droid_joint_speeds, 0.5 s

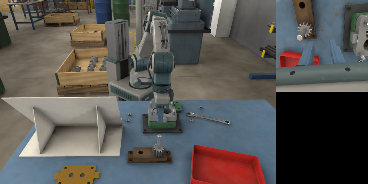R joints 29 35 -22 74 13 73 88, 498 -395 168, 1 -1 -100, -66 75 -1, 32. Torso joints 432. Base. Camera 837 -902 635, -57 64 -51, 75 66 -1

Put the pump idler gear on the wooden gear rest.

[-0.29, -0.56, -0.06, 0.97, -0.16, -0.43, 0.14, 0.71, 0.000, 0.000, 0.000, 0.000]
